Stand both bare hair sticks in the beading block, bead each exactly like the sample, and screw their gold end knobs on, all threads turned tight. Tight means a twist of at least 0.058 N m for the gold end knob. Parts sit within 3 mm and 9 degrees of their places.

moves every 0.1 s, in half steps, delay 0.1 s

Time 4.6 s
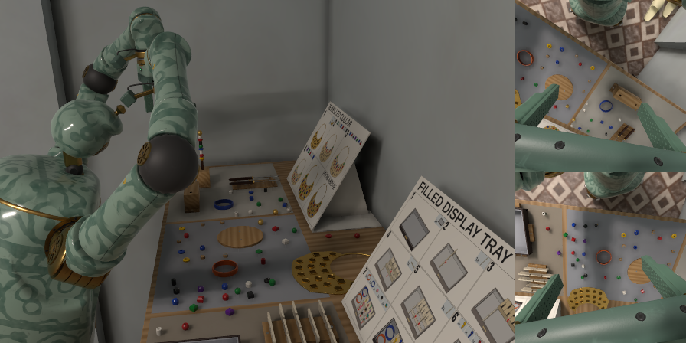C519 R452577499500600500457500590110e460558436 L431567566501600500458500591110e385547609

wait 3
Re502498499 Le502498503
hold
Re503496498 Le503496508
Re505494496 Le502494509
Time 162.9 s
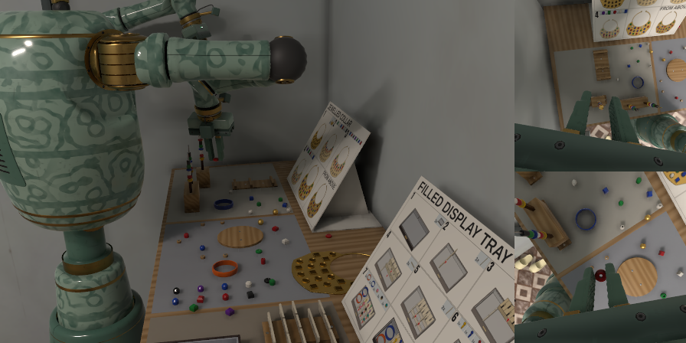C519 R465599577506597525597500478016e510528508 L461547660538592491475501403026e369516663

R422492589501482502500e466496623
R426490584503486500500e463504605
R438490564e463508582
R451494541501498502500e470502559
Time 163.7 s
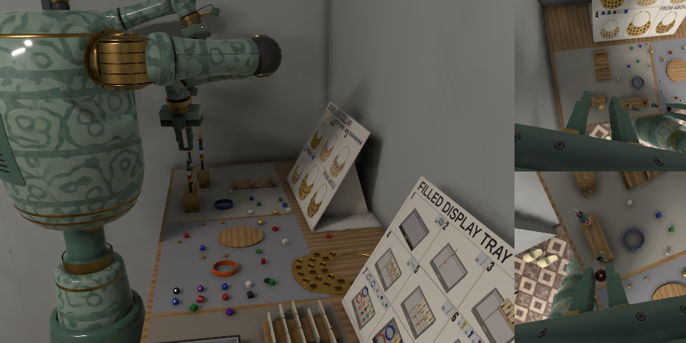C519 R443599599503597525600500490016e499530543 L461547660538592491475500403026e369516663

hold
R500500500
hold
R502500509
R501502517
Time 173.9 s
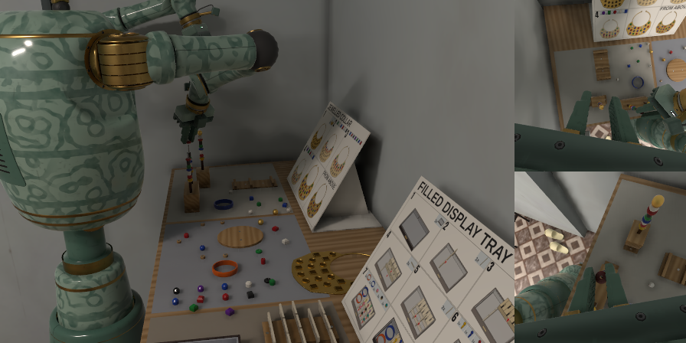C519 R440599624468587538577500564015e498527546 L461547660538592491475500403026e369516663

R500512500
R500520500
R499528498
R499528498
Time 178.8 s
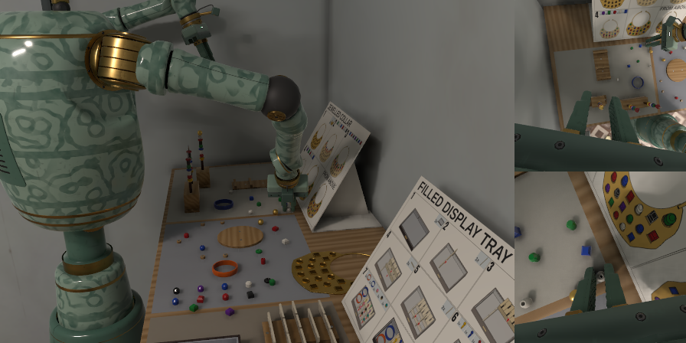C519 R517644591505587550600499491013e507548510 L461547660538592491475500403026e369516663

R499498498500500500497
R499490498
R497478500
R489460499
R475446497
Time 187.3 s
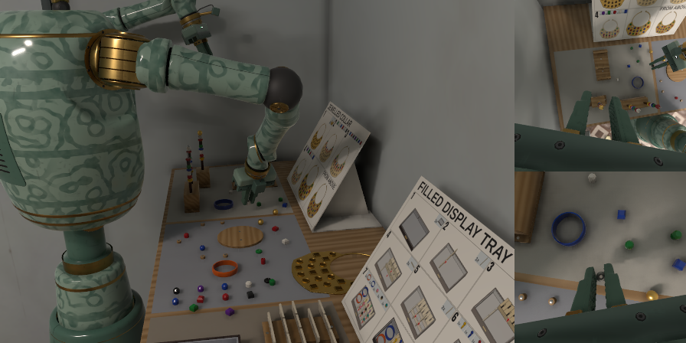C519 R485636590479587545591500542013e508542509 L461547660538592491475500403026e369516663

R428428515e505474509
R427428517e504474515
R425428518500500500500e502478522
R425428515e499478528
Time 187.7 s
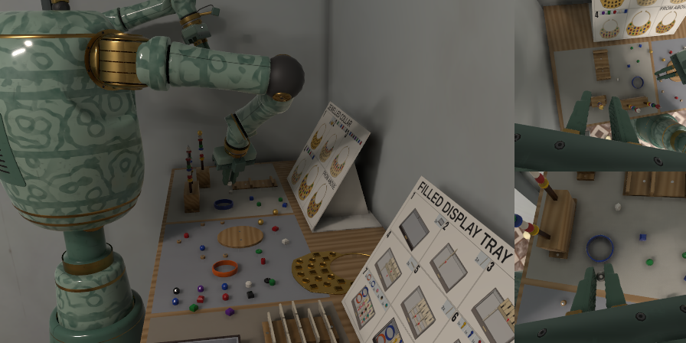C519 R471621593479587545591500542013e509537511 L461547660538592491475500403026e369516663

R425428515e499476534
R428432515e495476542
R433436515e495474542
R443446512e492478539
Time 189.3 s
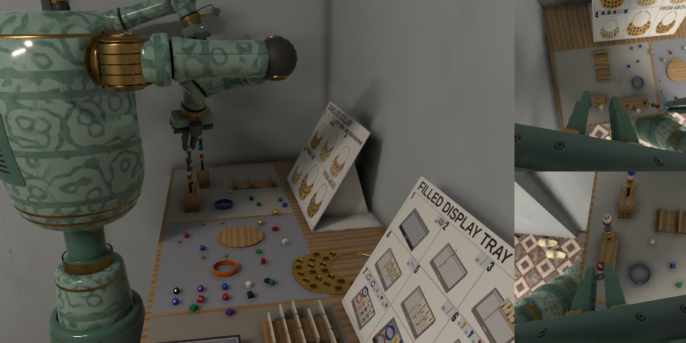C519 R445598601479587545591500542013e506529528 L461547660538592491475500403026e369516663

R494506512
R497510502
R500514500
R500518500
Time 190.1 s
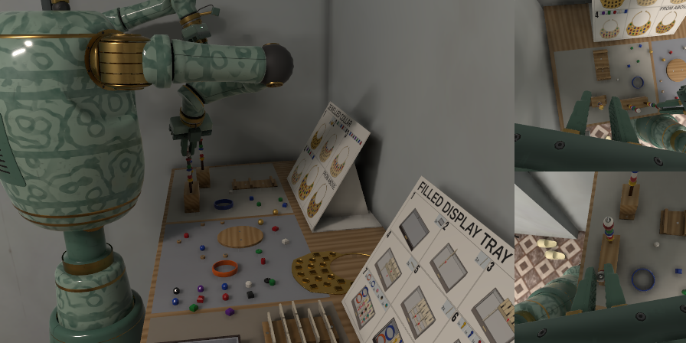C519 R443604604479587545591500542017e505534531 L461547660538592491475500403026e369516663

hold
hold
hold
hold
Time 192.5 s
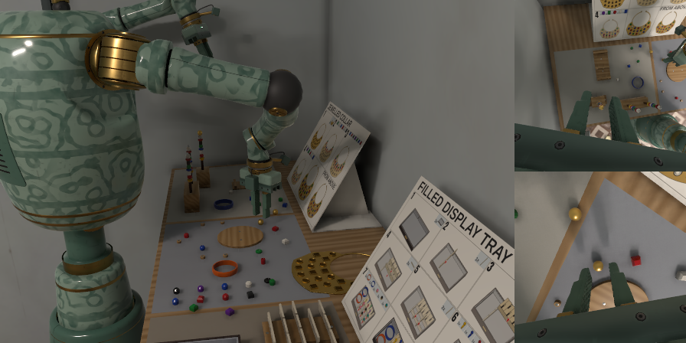C519 R496640569500600500575500434026e508545509 L461547660538592491475500403026e369516663

hold
R499500498
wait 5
R497504500
R496510501
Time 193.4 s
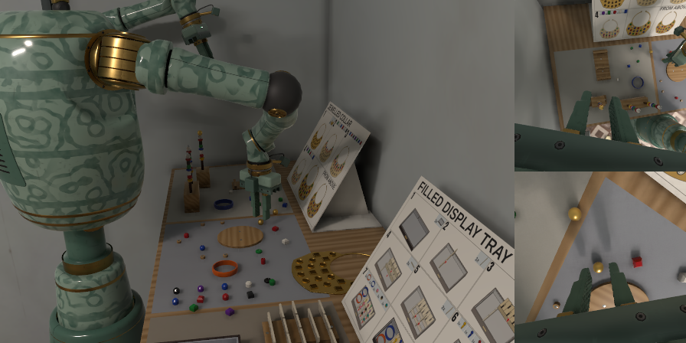C519 R496641569500600500575500434026e508546509 L461547660538592491475500403026e369516663

R496518501
R496520501
R498518501
R500512500502500499487
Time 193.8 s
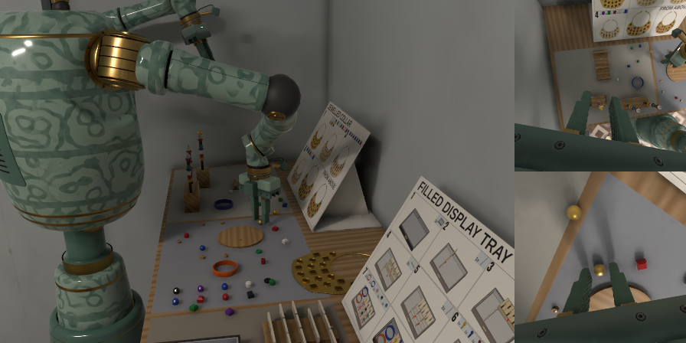C519 R495644569500600500575500434026e507548510 L461547660538592491475500403026e369516663

R500506500
R499502498500500500500
hold
R499498498
R499490498
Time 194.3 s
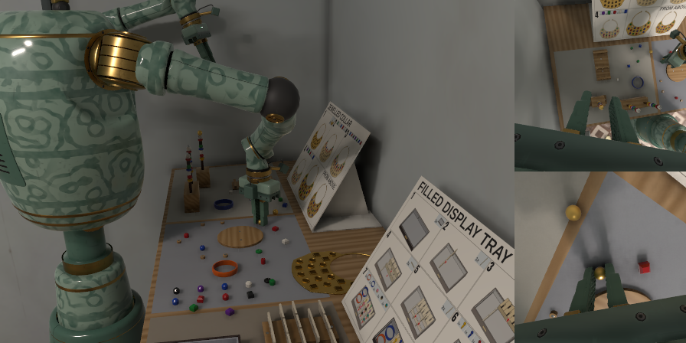C519 R495646569500600500575500434015e506549510 L461547660538592491475500403026e369516663

R498480501500498500500
R491464507500490500500
R478452514500480500500
R463444524500462500500
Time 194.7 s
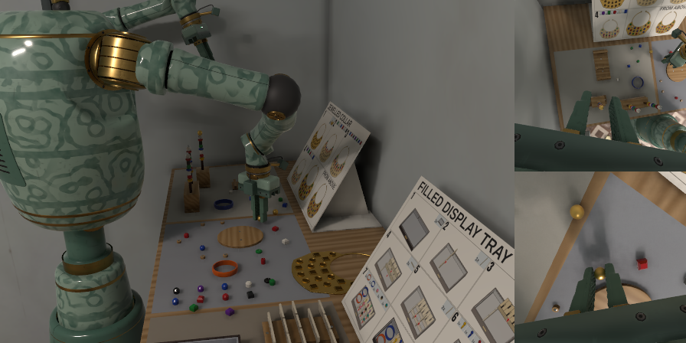C519 R494642569500600500577500436015e507547510 L461547660538592491475500403026e369516663

R447442533500446500500
R441442538500434500500
R441446538500430500500
R444450536500430500500e495458555
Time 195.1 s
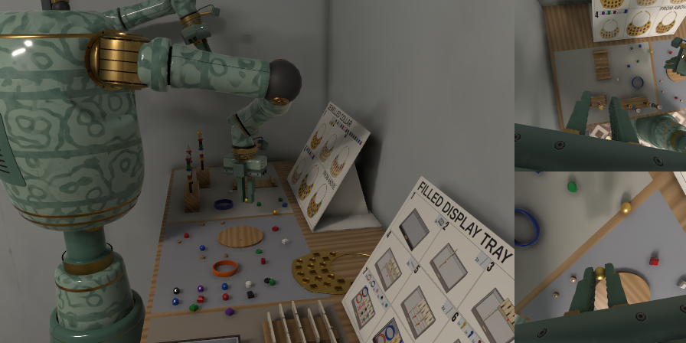C519 R485630576501600500594500467015e508540516 L461547660538592491475500403026e369516663

R446452535498430501500
R447454533498430501500
R447456533500430500500
R447456533501430502500
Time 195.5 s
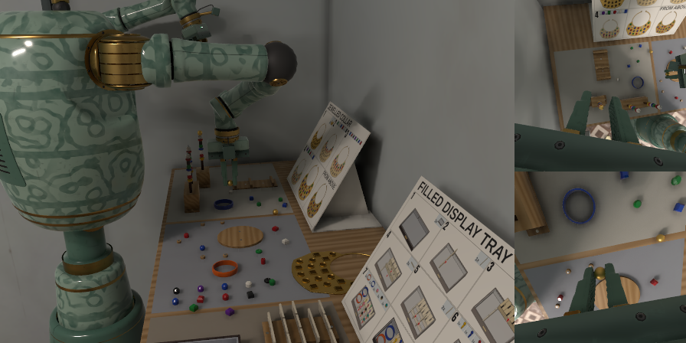C519 R473620583500600500598500518015e506531528 L461547660538592491475500403026e369516663

R447456533501430502500
R446454535500430500500
R443452537500432500500
R440450540500434500500
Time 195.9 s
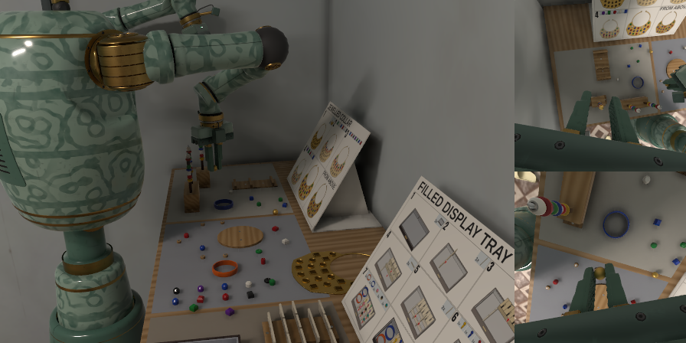C519 R462610590500600500577499564015e502524539 L461547660538592491475500403026e369516663

R440450540500438500500
R446458535500450500500
R458468528500466500500
R474486518500484500500
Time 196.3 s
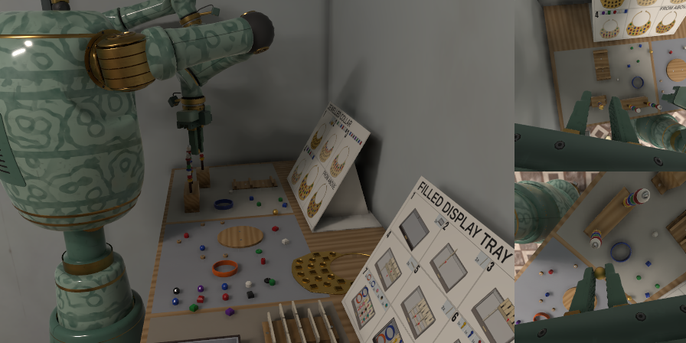C519 R449600599501600500539500592015e493515551 L461547660538592491475500403026e369516663

R486498508501494502500
R494504502
hold
hold
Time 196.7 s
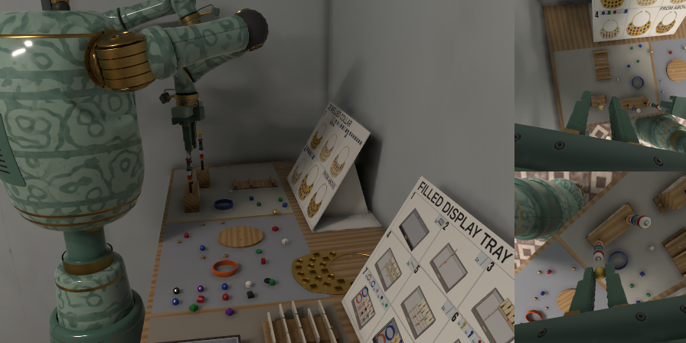C519 R446599601500600500534500594015e492515552 L461547660538592491475500403026e369516663

hold
R497498500
R494498502
R491500502
R490500503
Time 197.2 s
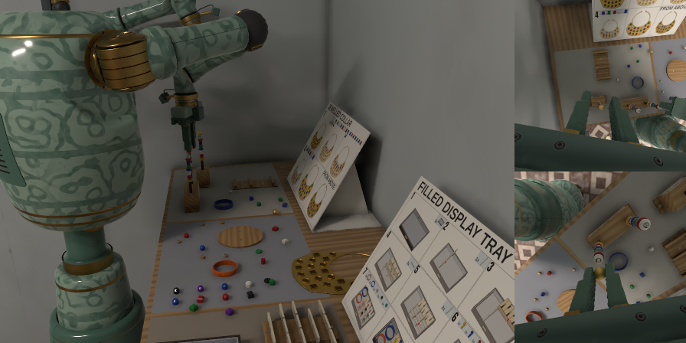C519 R445599602500600501535499594015e492516553 L461547660538592491475500403026e369516663

R490500503
R491502502
R494506502
R497510500
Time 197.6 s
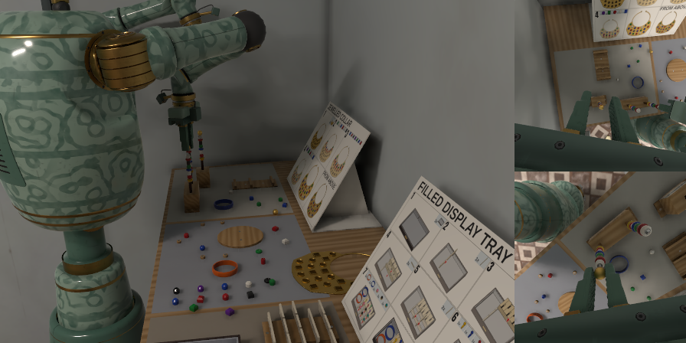C519 R444600602500600500535500594015e491516554 L461547660538592491475500403026e369516663

R499510498
R499510498
R500510500
R500510500
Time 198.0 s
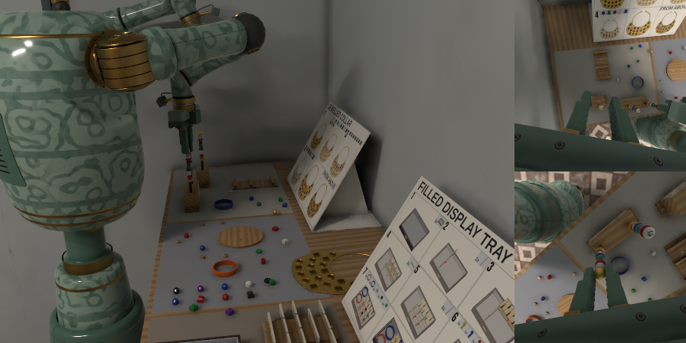C519 R443602602500600500535500594015e491517555 L461547660538592491475500403026e369516663

R499498498
hold
hold
R500500500
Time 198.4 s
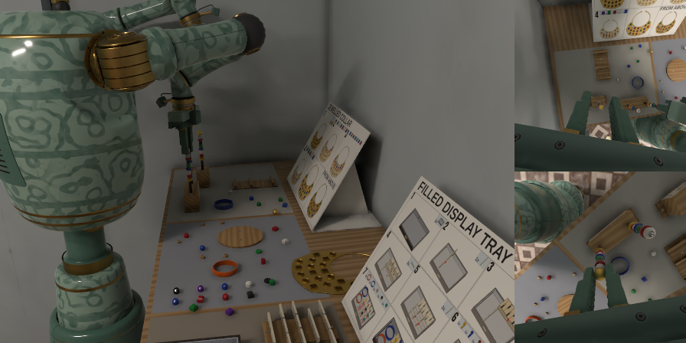C519 R443602602500600501535499594015e491518555 L461547660538592491475500403026e369516663

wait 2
R500498500500528500492
R500498500498558501500
R500500500500582500500
R499500498500596500500
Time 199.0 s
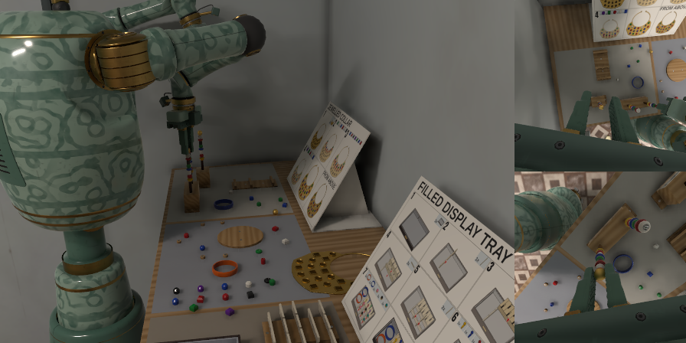C519 R443602602500600500553500585015e491519555 L461547660538592491475500403026e369516663

R499500498500602500500
R500500500500604500500
R500500500500606500500
R499500498500606500500
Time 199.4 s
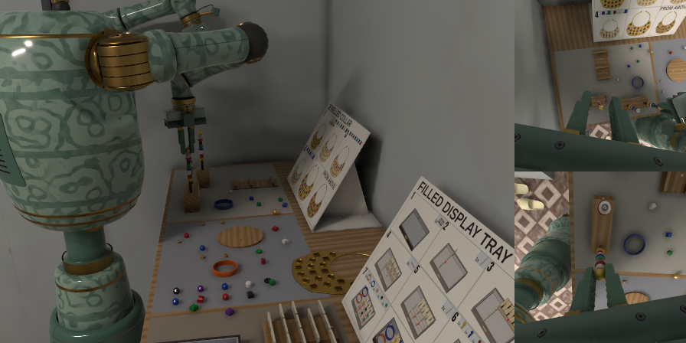C519 R443602602500600500596500529015e492523554 L461547660538592491475500403026e369516663

R499500498500604500500
R500500500500604500500
R500500500500606500500
R500500500500606500500
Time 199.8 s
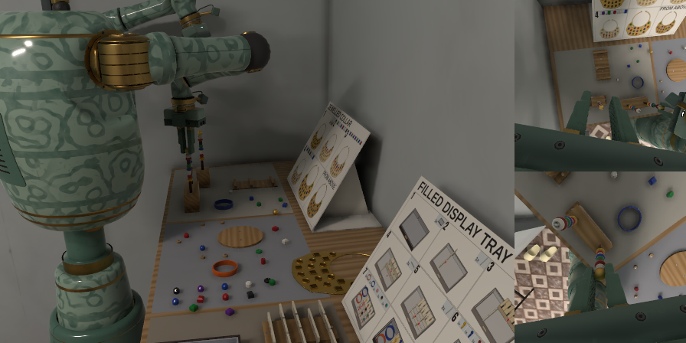C519 R443602602500600500589500455015e493529552 L461547660538592491475500403026e369516663

R499500498500604500500
R498500501500604500500
R498500501500604500500
R500500500500604500500
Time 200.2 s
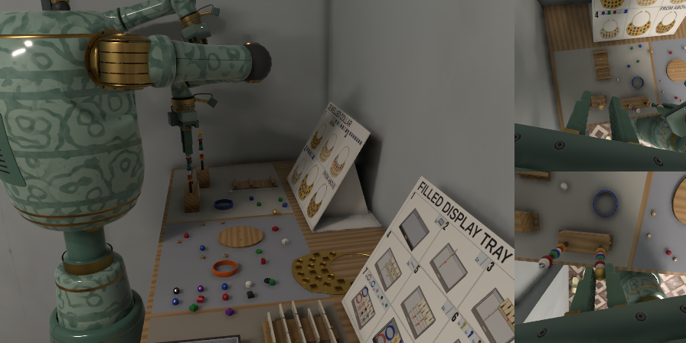C519 R443602602500600500533500406015e494535551 L461547660538592491475500403026e369516663

R499500498501604502500
R499500498501602502500
R500500500500590500500
R500500500500572500500
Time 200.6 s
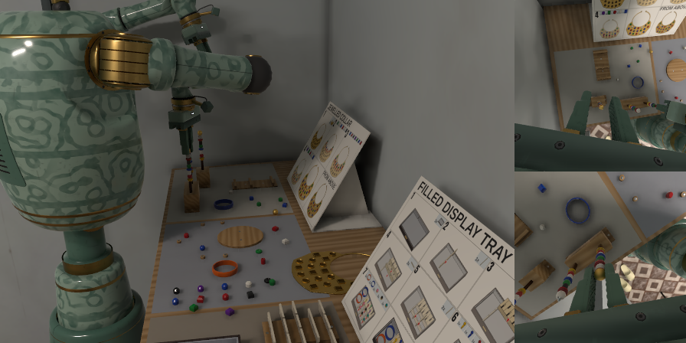C519 R443602602500600500459500409015e494542549 L461547660538592491475500403026e369516663

R500500500500542500500
R500500500500516500500
hold
hold
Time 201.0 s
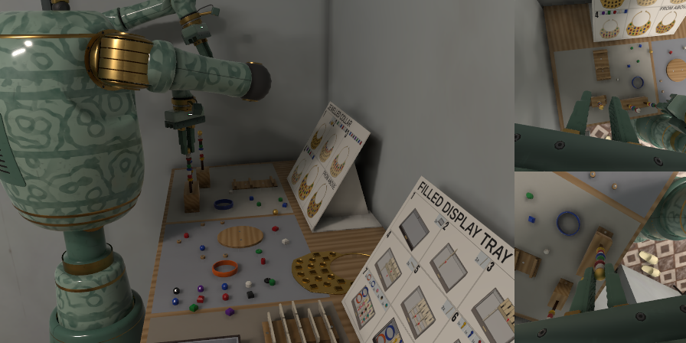C519 R443602602500600500431500428015e493545549 L461547660538592491475500403026e369516663

R499500498500500500511
hold
hold
hold
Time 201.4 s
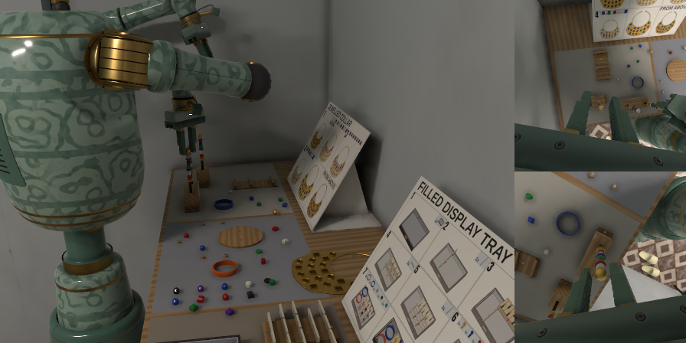C519 R443603602500600500430500428026e493545549 L461547660538592491475500403026e369516663

R500498500500494500500
R500498500500470500500
R499500498502440499500
R499500498502414499500
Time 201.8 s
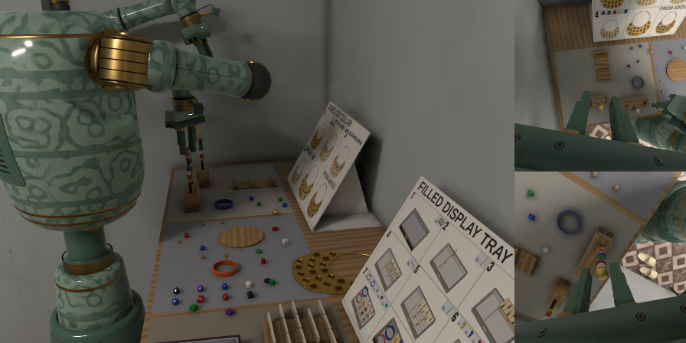C519 R443602603500600500437500422026e493544549 L461547660538592491475500403026e369516663

R499498498500398500500
R500498500500390500500
R499498498500388500500
R500498497500386500500
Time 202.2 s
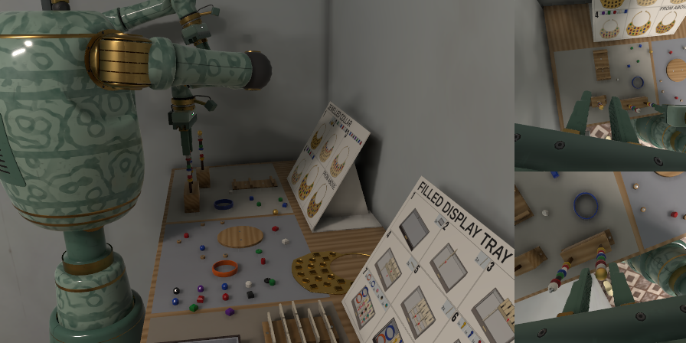C519 R443603602500600500502500400026e494538550 L461547660538592491475500403026e369516663

R500498497500386500500
R499500498500388500500
R497500500500388500500
R500498500500388500500
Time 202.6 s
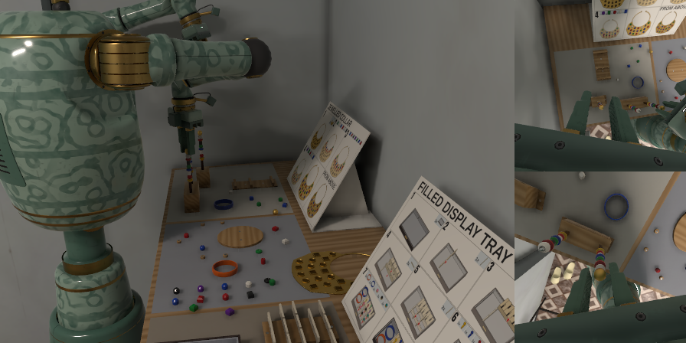C519 R443603602500600500575500433026e493531552 L461547660538592491475500403026e369516663

R500498500500388500500
R499498498500388500500
R499498498501388502500
R499498498501388502500
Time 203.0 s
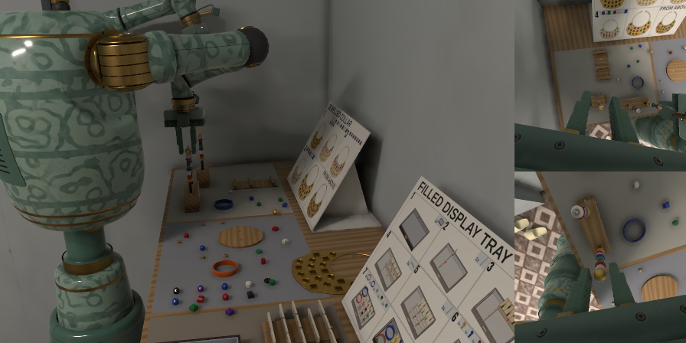C519 R443603602500600500600500509026e492524554 L461547660538592491475500403026e369516663

R499500498500388500500
R500500500500388500500
R500498500500388500500
R499498498500388500500
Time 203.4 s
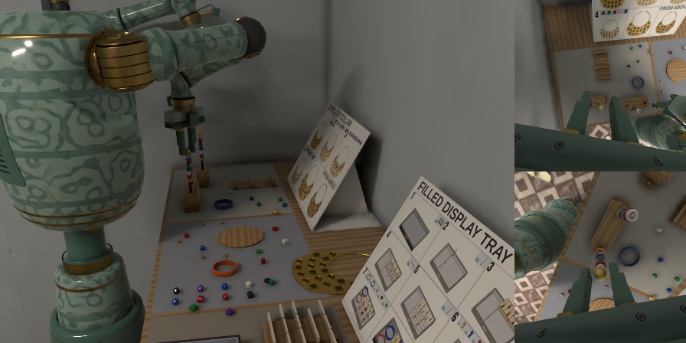C519 R444603602500600500553500585026e490518555 L461547660538592491475500403026e369516663

R499498498500388500500
R499500498501388502500
R500500500501388502500
R502500499500388500500
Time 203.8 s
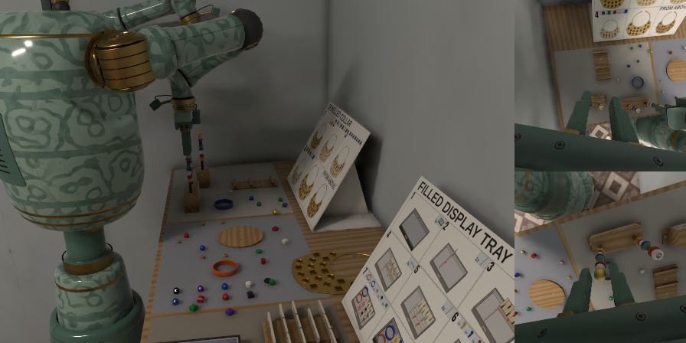C519 R443602602500600500485500599026e489515556 L461547660538592491475500403026e369516663

R500498500500388500500
R499498498500386500500
R499498498500390500500
R500498500500404500500
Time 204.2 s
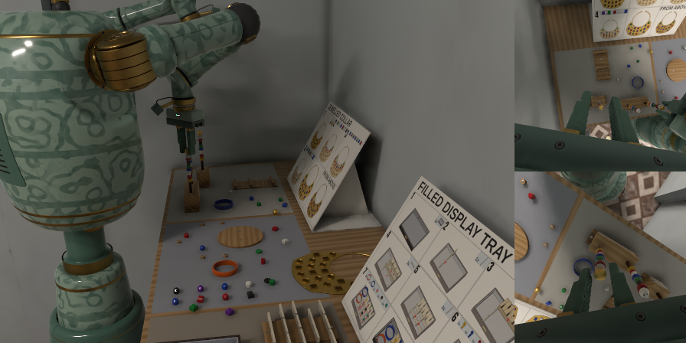C519 R443603602500600500417500556026e488511557 L461547660538592491475500403026e369516663

R499500498500424500500
R499500498500454500500
hold
hold
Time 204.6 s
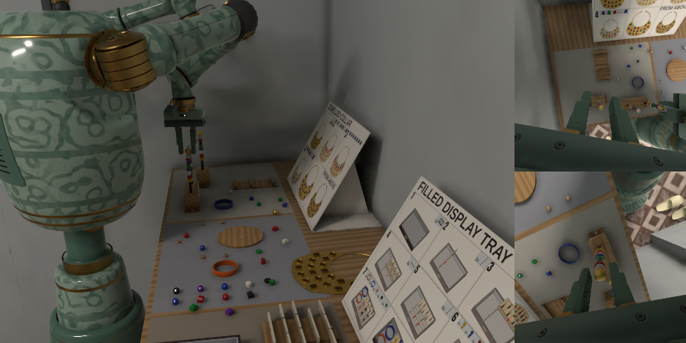C519 R443603602500600500400500504026e486509558 L461547660538592491475500403026e369516663

hold
R500498500500500500482
hold
hold
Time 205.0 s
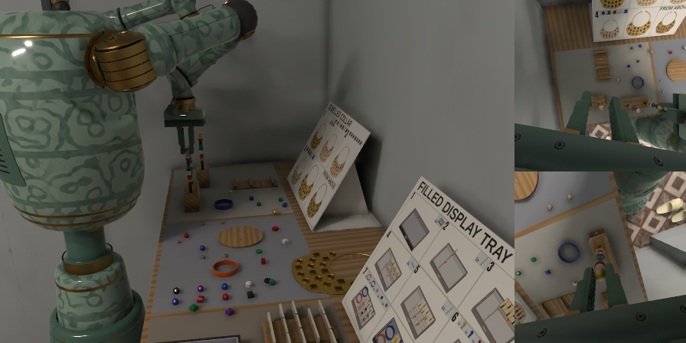C519 R443602602500600500400500503015e486509558 L461547660538592491475500403026e369516663

hold
R499500498500516500500
R499500498500544500500
R500500500500574500500
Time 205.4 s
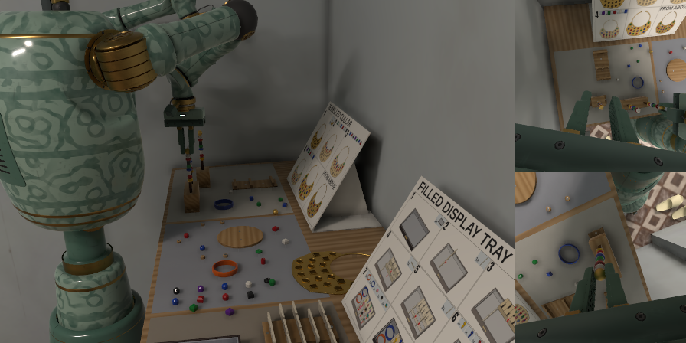C519 R443602602500600500401500511015e486509558 L461547660538592491475500403026e369516663

R500500500500596500500
R500500500500606500500
R499500498500610500500
R499500498499612498500
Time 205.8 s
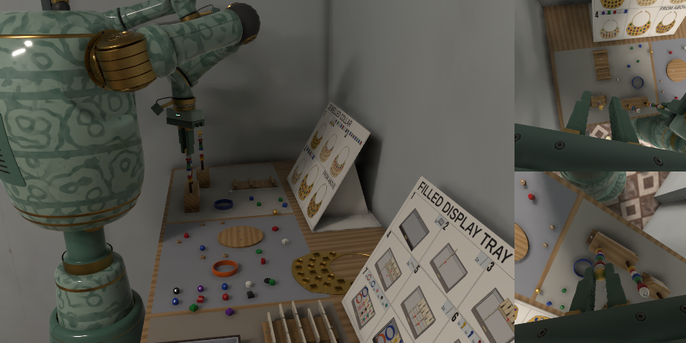C519 R443603602500600500431500572015e488512557 L461547660538592491475500403026e369516663

R499500498499612498500
R500500500500612500500
R502500499500612500500
R502500499500612500500
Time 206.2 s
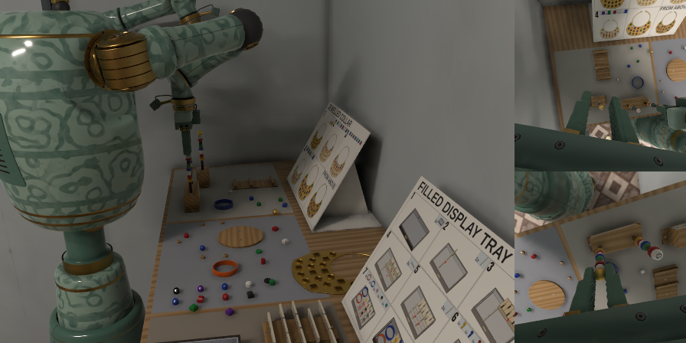C519 R443603602500600500505500600015e489515556 L461547660538592491475500403026e369516663

R499500498500612500500
R499500498500612500500
R499500498500612500500
R500500500500612500500
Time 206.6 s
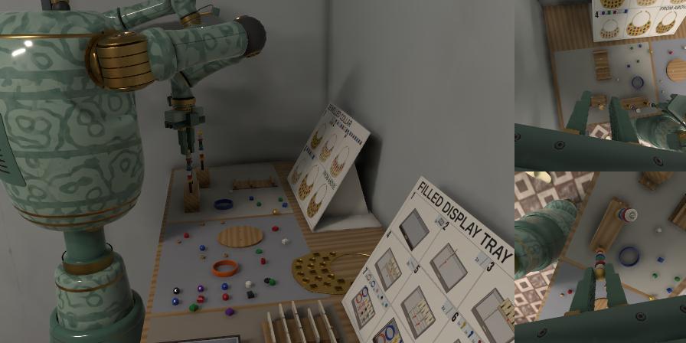C519 R443603602500600500577500564015e491519555 L461547660538592491475500403026e369516663

R500500500500612500500
R500500500500612500500
R500500500500610500500
R499500498500610500500
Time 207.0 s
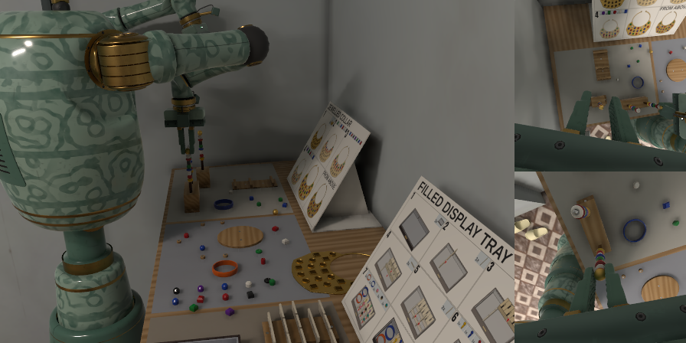C519 R443603602500600500599500489015e493524553 L461547660538592491475500403026e369516663

R499500498500612500500
R500500500500612500500
R500500500500612500500
R500500500500612500500
